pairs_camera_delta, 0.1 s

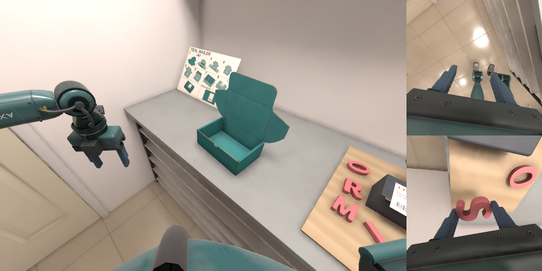R 727 98 513, 11 57 82, -90 -29 32, 66. L -270 81 467, 0 76 65, 100 -3 4, 70. Base. Head -9 41. Camera 1359, 0 -75 -66

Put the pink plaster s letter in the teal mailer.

R: position x=+0 y=-15 z=-14 rotation rx=-0.1 ry=+0.1 rz=+0.1 grip=-9 | L: position x=+0 y=+0 z=+0 | base forward=+0 left=+0 turn_left=+0.0
